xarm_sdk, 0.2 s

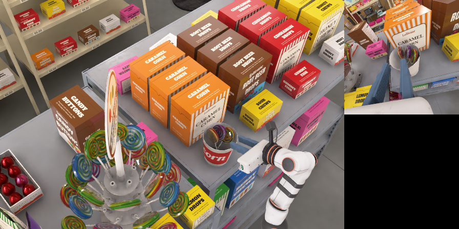R 267 -512 190, 65 -65 -40, -72 -69 -6, 30. Camera 488 274 1282, 1 -63 -78, -100 -4 2
arm.set_servo_cartesian([267.0, -512.3, 190.2, -171.7, -66.2, -53.8])
arm.set_gripper_position(266)

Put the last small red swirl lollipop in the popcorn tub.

arm.set_servo_cartesian([267.0, -511.8, 206.0, -171.8, -66.2, -53.7])
